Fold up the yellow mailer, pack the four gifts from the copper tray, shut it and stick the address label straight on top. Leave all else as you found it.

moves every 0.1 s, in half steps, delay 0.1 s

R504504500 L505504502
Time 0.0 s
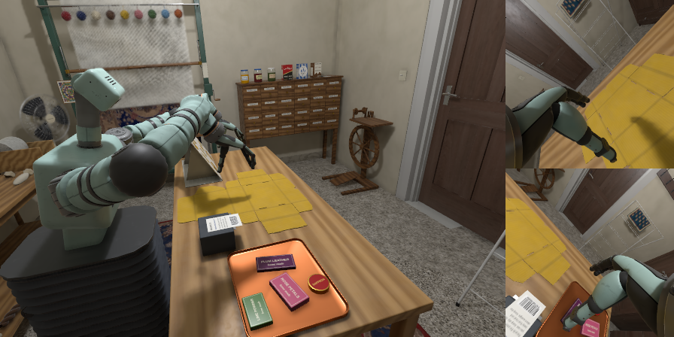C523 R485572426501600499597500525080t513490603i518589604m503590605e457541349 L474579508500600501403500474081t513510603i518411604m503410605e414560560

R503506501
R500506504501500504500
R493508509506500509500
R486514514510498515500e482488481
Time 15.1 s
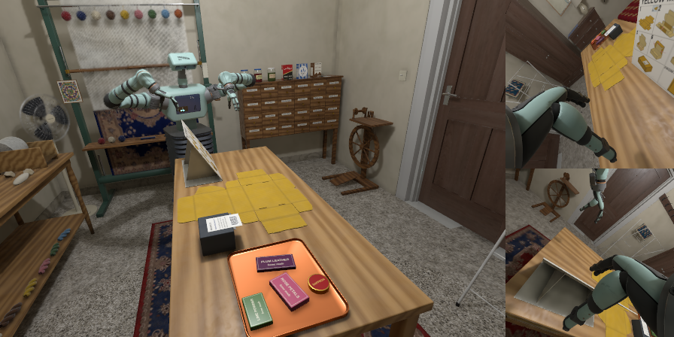C523 R381556617500600500600500501080t513490603i518589604m503590605e293545630 L469566653501600501448500586081t513510603i518411604m503410605e496533731

B501530481
B501534479
B501539476
B502543474
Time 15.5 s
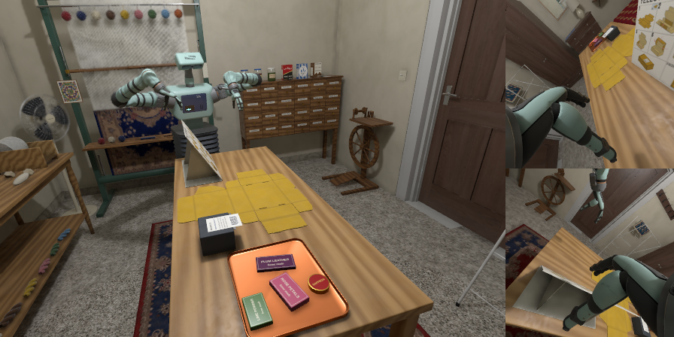C523 R385556623500600500600500495080t513490603i518589604m503590605e298545640 L476566654501600501454500589081t513510603i518411604m503410605e506533730

B502547471
B502551468
B503554466
B505557466
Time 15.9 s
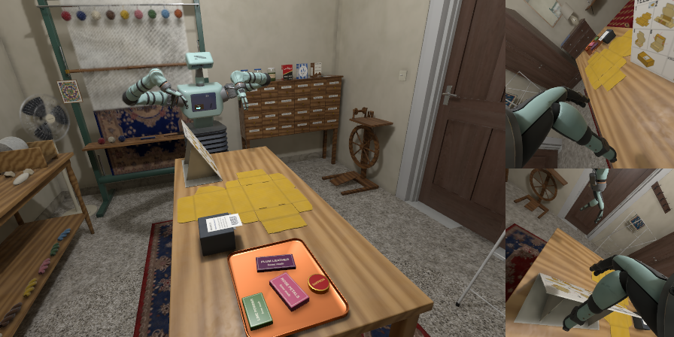C523 R391556633500600500599500486080t513490603i518589604m503590605e308545657 L485566655501600500462500593081t513510603i518411604m503410605e523533727

B505561464
B505564461
L518510486 B504566458
B504568457
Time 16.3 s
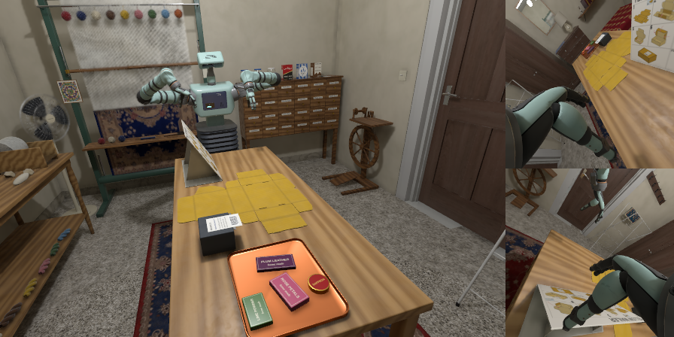C523 R404557641499600500597501475080t513490603i518589604m503590605e326545672 L499567653501600501473499596081t513510603i518411604m503410605e545535721

B504570456
B503571455
B504572454
B508573452
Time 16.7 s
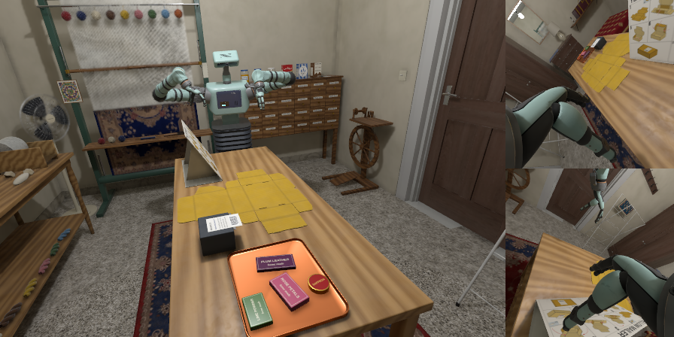C523 R416557651500600500592500462080t513490603i518589604m503590605e344545692 L512566650501600501486499599081t513510603i518411604m503410605e568535713

L519504503 B509573452
B507573453
B504573456
B503572457
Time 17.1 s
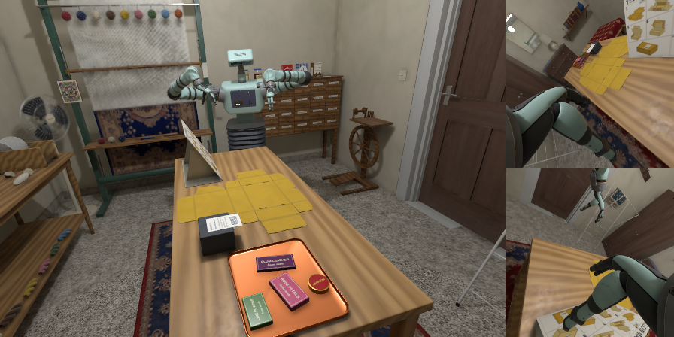C523 R434556658499600500586501449080t513490603i518589604m503590605e367544709 L528567642501600500501500600081t513510603i518411604m503410605e594535700

B503570457
B503568458
B503567459
B505565462
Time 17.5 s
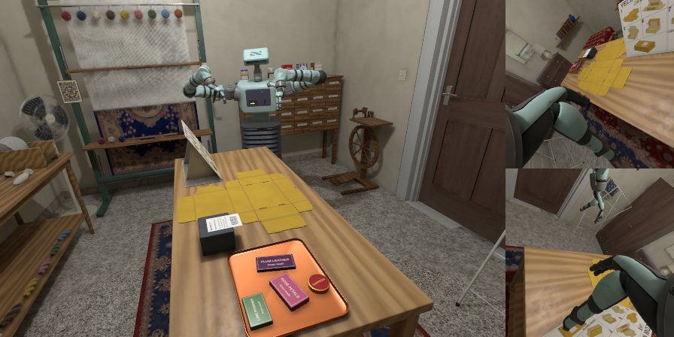C523 R449556664500600500578500438080t513490603i518589604m503590605e390544726 L541566636501600500514500599081t513510603i518411604m503410605e614535684

B506563462
B504560463
B502556464
R498500512500500500500 B501552466
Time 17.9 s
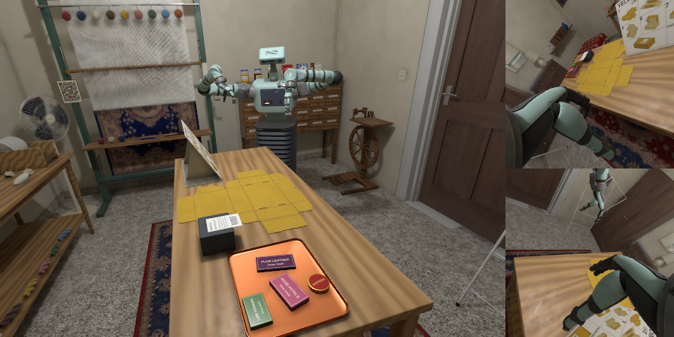C523 R463557665500600500570500429080t513490603i518589604m503590605e411543738 L551567627501600501526499597081t513510603i518411604m503410605e629533666

B501549468
B501546471
B501542474
B501538477
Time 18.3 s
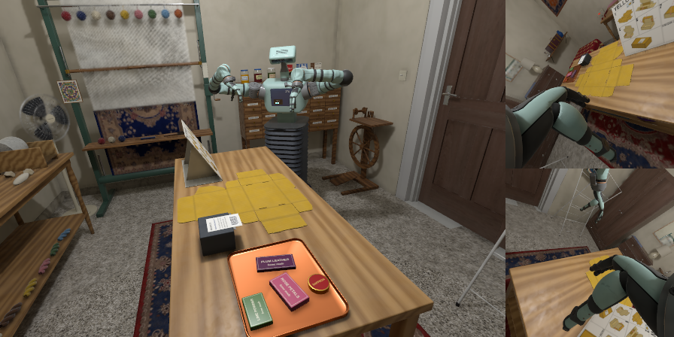C523 R475556668499600501563501423080t513490603i518589604m503590605e430543745 L559566621501600500535499594081t513510603i518411604m503410605e640533652

B502533480
B501528482
B501523485
B501518489
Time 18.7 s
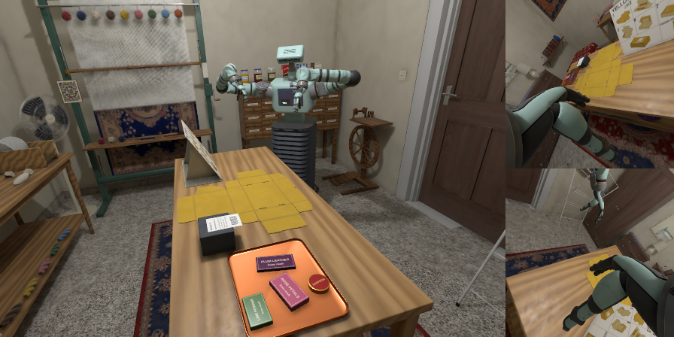C523 R484556668499600501558501419080t513490603i518589604m503590605e443543748 L565566617500600500541500591081t513510603i518411604m503410605e646533641

B500513493
B500507495
hold
hold
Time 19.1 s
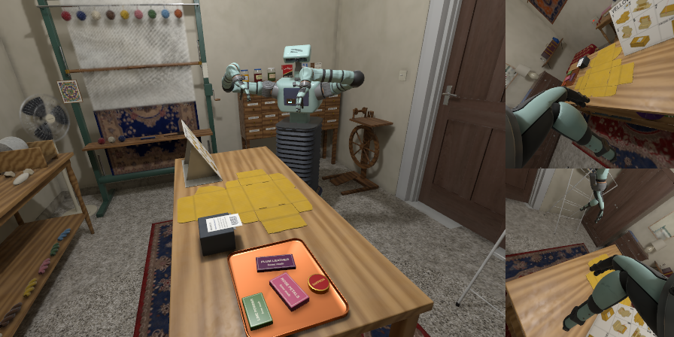C523 R486556668499600501557501418080t513490603i518589604m503590605e449545749 L566566615501600500543500590081t513510603i518411604m503410605e644533635

hold
hold
hold
hold
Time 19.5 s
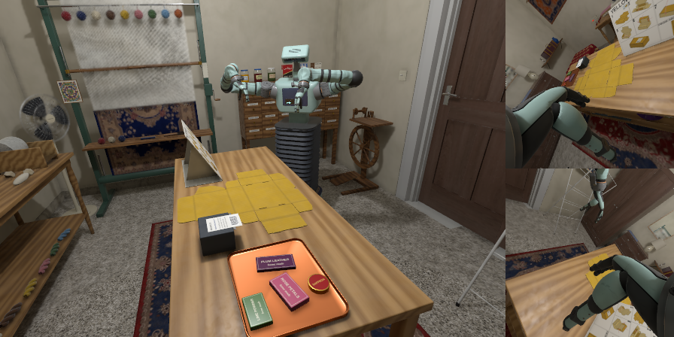C523 R486556668499600500557501418080t513490603i518589604m503590605e448545749 L565566615501600500542500591081t513510603i518411604m503410605e644533635

hold
hold
hold
hold
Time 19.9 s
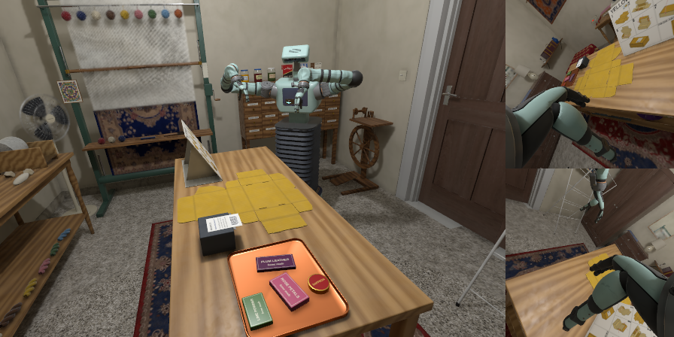C523 R485556668500600501557501418080t513490603i518589604m503590605e449545749 L565566615501600500543500591081t513510603i518411604m503410605e644533635

R498504501 L497502499
B501502499
B503507496
R496504495 B506512493
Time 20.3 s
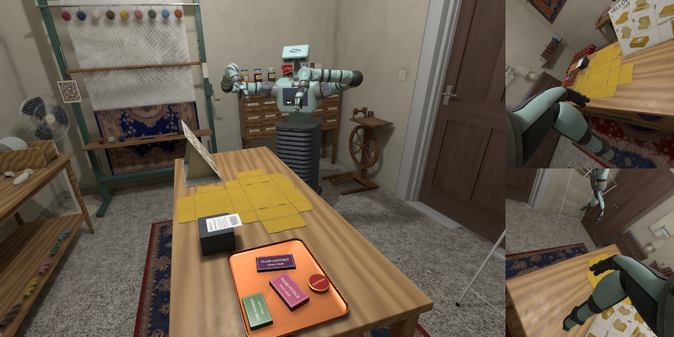C523 R485556669500600500556501417080t513490603i518589604m503590605e449545749 L565566615501600500543500590081t513510603i518411604m503410605e644533635

B509516490
B512520487
B514525484
B516529481
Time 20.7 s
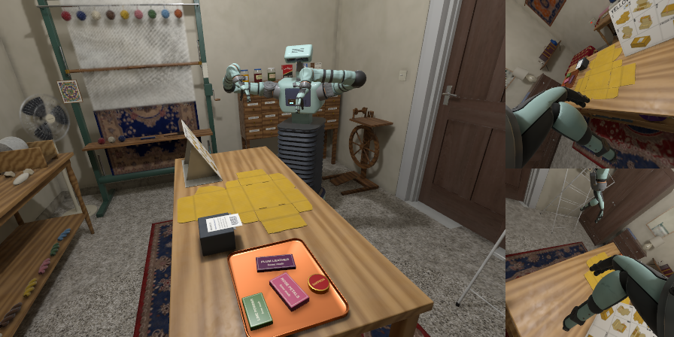C523 R488556664499600500554501416080t513490603i518589604m503590605e453545746 L566566608501600500546500589081t513510603i518411604m503410605e646533627

L497504497 B518532479
B520536477
B522540474
B525544472
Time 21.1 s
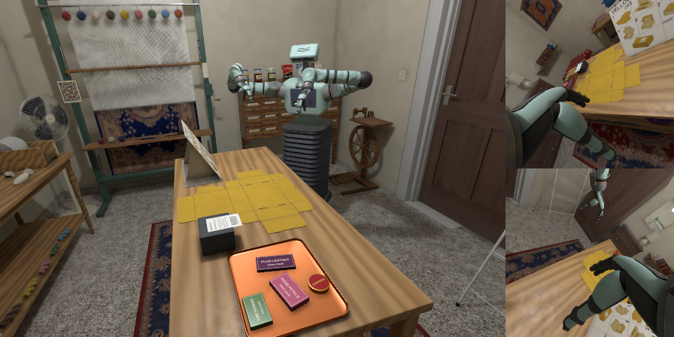C523 R492556657500600500548501412080t513490603i518589604m503590605e462545741 L566566596501600500552500586081t513510603i518411604m503410605e647533610

B527547470
B528550468
B530553466
B532555465
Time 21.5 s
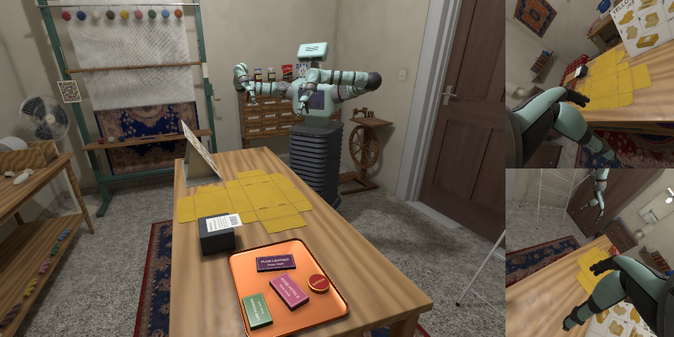C523 R497556646500600501539501408080t513490603i518589604m503590605e475545733 L565566578501600500560500580081t513510603i518411604m503410605e647533585

B533557463
B534559462
B535560461
B535561460
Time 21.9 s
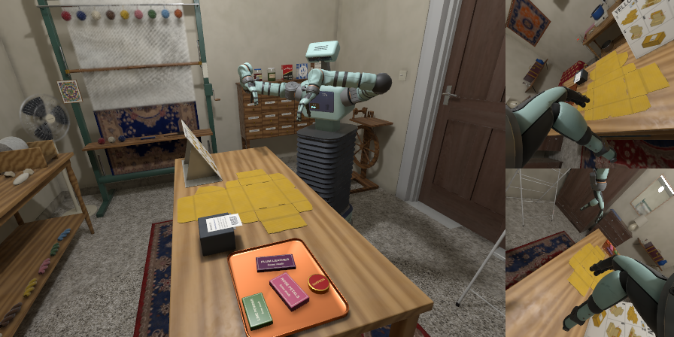C523 R502556632500600501528501404080t513490603i518589604m503590605e490545721 L561566556501600500569500573081t513510603i518411604m503410605e643533555

B536562460
B536563460
B536563459
B537563459
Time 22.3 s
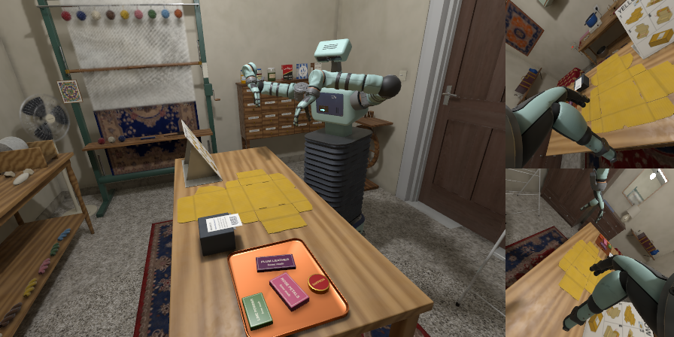C523 R505556616500600501516501401080t513490603i518589604m503590605e505545706 L555566534501600500577500564081t513510603i518411604m503410605e636533522

B537563460
B536562460
B535560461
B535561461
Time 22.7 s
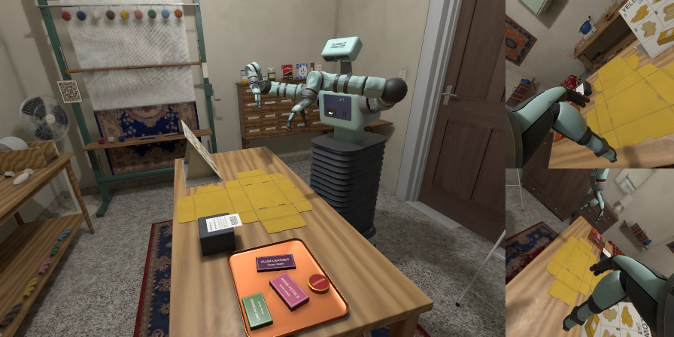C523 R507556601500600500504500400080t513490603i518589604m503590605e517545690 L545566513501600499584500554081t513510603i518411604m503410605e624533491

B534559462
B532556464
B530553466
B528550468
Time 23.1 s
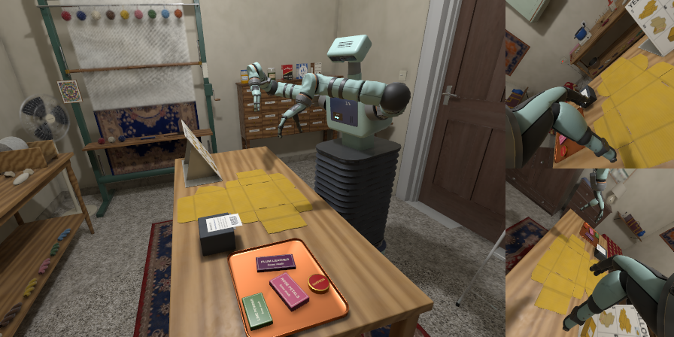C523 R506556584500600501492501400080t513490603i518589604m503590605e527545673 L534567493501600500590499544081t513510603i518411604m503410605e610533462

B528546469
B527543471
B524541474
B521538477
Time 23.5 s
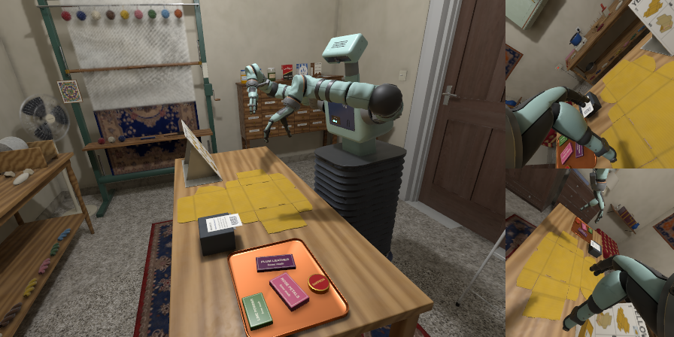C523 R502557574501600501483501402080t513490603i518589604m503590605e534544659 L522567480501600499594499535081t513510603i518411604m503410605e600533439

B518534479
B516530481
B514526484
B512521486
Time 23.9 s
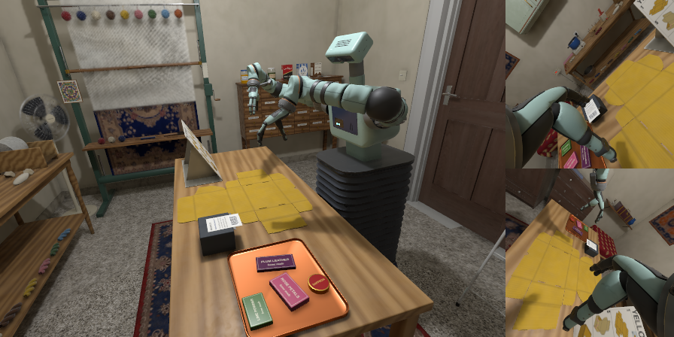C523 R502557566500600501477501403080t513490603i518589604m503590605e538543648 L515567471501600500596499529081t513510603i518411604m503410605e589533424

B509517489
B506513492
B504508495
hold
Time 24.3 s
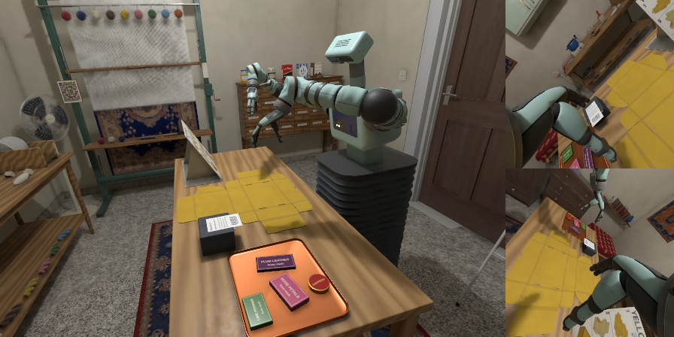C523 R501556562500600501474501404080t513490603i518589604m503590605e539543642 L511566466501600500597499526081t513510603i518411604m503410605e583533417

hold
hold
hold
hold
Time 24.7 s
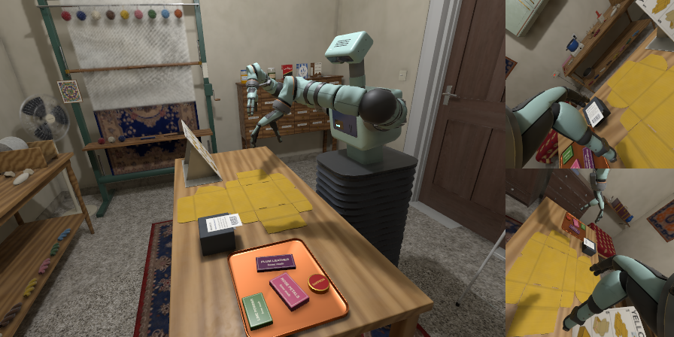C523 R500557562500600501473501404080t513490603i518589604m503590605e539543642 L511566467501600499597499526081t513510603i518411604m503410605e582533416

hold
hold
Li499500500m500510501
Li497500500m500537490
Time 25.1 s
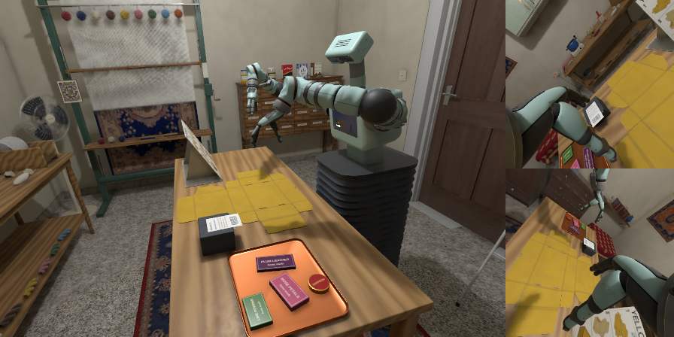C523 R501557562500600501473501404080t513490603i518589604m503590605e539543642 L511566466501600499597499526081t513510603i518411604m503411605e582533416

Li496500500m501550470
Li496500500m502538462
Lm502518470
hold
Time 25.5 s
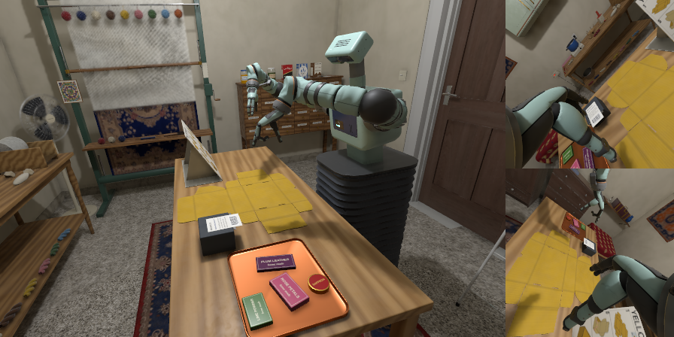C523 R501557562500600501473501404080t513490603i518589604m503590605e539543642 L511566467501600499597499526062t513510603i514411604m505461574e582533416

Lm500502494
Lm500500495
hold
Ri499500500m500490501 Lm500500498
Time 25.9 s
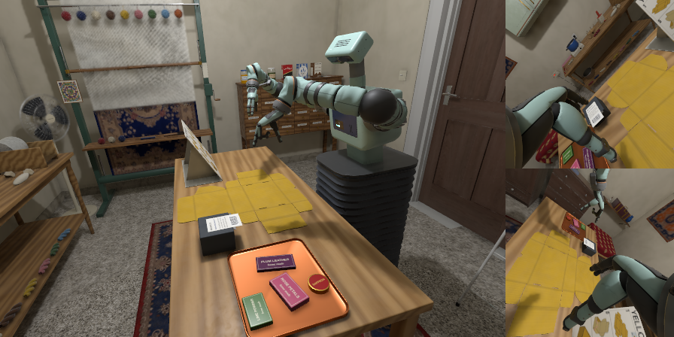C523 R501557562500600501473501404080t513490603i518589604m503590605e539543642 L511566467501600499597499526060t513511603i513412604m505463563e582533416

Ri497500500m500463490
Ri496500500m501450470
Ri496500500m502462462
Rm502482470
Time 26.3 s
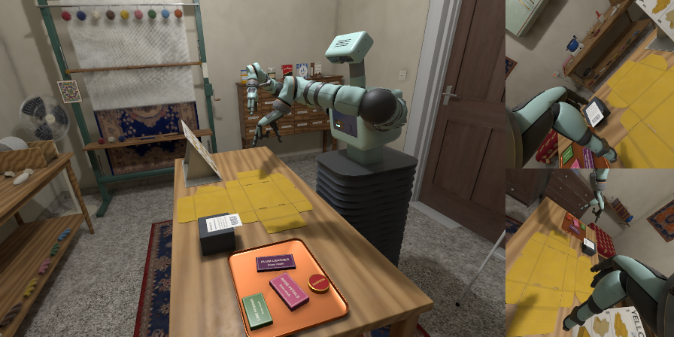C523 R501557562500600501473501404065t513490603i515589604m504546588e539543642 L511566467501600499597499526060t513511603i513412604m505463562e582533416

hold
Rm500498494
Rm500500495
R495510498498498501500t500501500i500498500 L499506498501506502500t500498501i500502501
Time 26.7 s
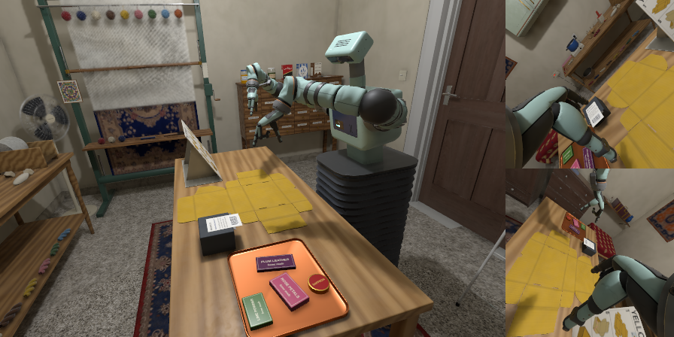C523 R501557562500600501473501404060t513489603i513588604m505536565e539543642 L511566467501600499597499526060t513511603i513412604m505463562e582533416

R478530489494496500500t500506502i500494502m500500497 L491518493502520506500t500494502i500506502m500500499
R465546484490496502500t500504501i500498501m500499500 L484528487504530509500t500496501i500502501m500500501
R462552481488496503500 L481530484504534511500t500493502i500507502m500500499
R463552483488494503500t500503500i500500499m500500501 L483530485504534511500t500499500i499500500m500500501
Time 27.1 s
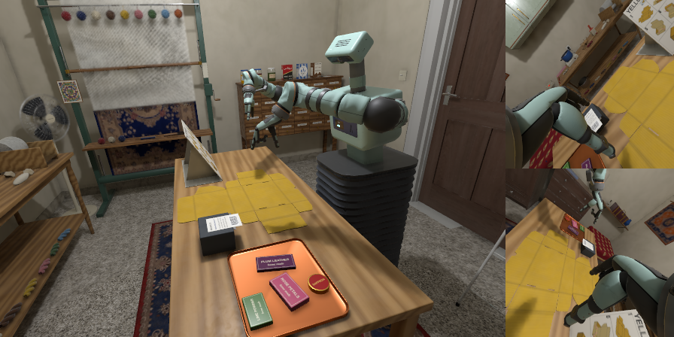C523 R495564559500600495476495403053t513494604i513583606m505536562e537548640 L508570465496600502599504509054t513506605i513416606m505463562e584538413

R464552485488494503500t500507501i500496501m500500499 L484532487504534511500t500496501i500503501m500500499
R464552485488494503500t500502500i500501499m500501500 L482534488504536511500t500488502i500510502m500500498
R463554483489494504500t500503497i500500498 L482534488504536511500t500499499i500501499m500500501
R463558483489496504500t500503495 L484536487504534509500t500500497i500499498m500500501
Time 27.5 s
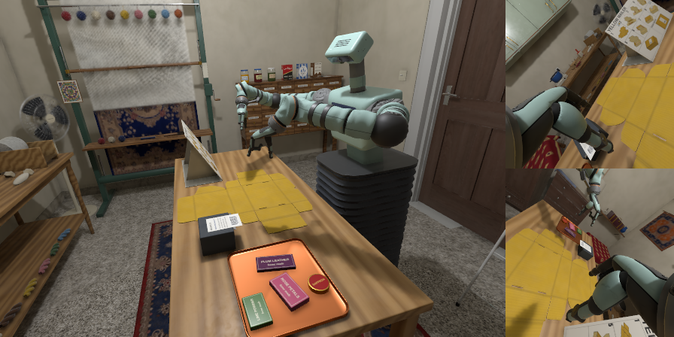C523 R486575556499599486481486403048t513498605i513580606m505537562e534558637 L503577462489599507598512483043t513499606i513423607m505463561e588547410

R463560483488496503500t500504495 L482538488504534509500t500503496i500495497
R465562482488494503500t500504494i500497494 L483540490504536511500t500498493i500501493
R463566483489494504500t500503495i500496494 L483542490503536512500t500493500i500506501m500500499
R463572483488496503500t500504494i500496494 L482546488503534512500t500501500i500500499m499500500
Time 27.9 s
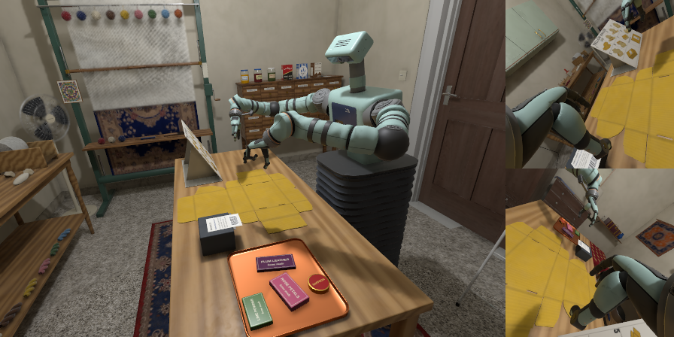C523 R477588551498597477486477404041t513503598i513577602m505537563e532570631 L499585460485598514589520458042t513498601i513423603m505463562e590556409

R465580482488496503500i499497494 L483550490504534511500t499499496i500502494m500500501
R467588481489494504500t499504495i499496494 L483554490504536511500i500501493m500500501
R472594483491496504500i500496494 L481562490503536512500t500498494i500502494
R480594487493498503500t500505499i501495500m500500499 L481574490502534510500t500497494i500503494
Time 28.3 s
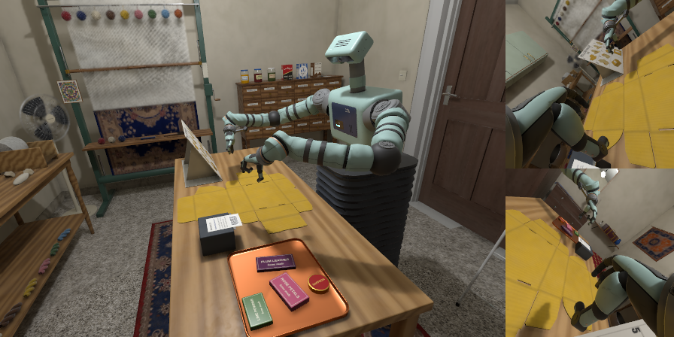C523 R468607547497595468490468406034t513508593i512572594m505537563e531582622 L494596458482596522573528437039t513496598i513426598m505463563e588567411

R489590489t500501499i500499498m500499500 L481588490502532510500t500496494i500504494
R497580493 L484596493501526508500t500495500i500505500m500500499
R502570495500500500500 L492596497500516506500t500499499i500501499
R503562497 L498586501500508504500t500498499i500501500
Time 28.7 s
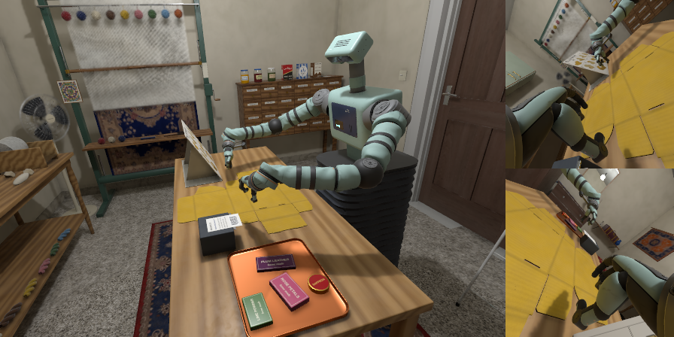C523 R466626545497594466491466406030t513510591i513570592m505536563e532591614 L489616456481594528556534424032t513492594i513430594m505463562e582582419

R504556499 L501574502t500493497i501506497m500500498
R504544499501500502500 L501566504t500500498i500500498m500500501
R502524499 L501562504t500498499i500501499m501500500
L500546504t500503499i499496499m500500501
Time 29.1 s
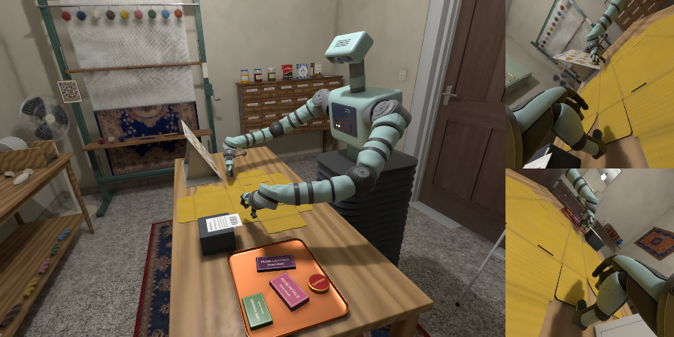C523 R466636544497594466492466406031t513509591i513570592m505536563e533596609 L489632457481594529553535423028t513489592i513433592m505464562e580590426

L501522504i500498500
L503506501i500498500
hold
hold
hold
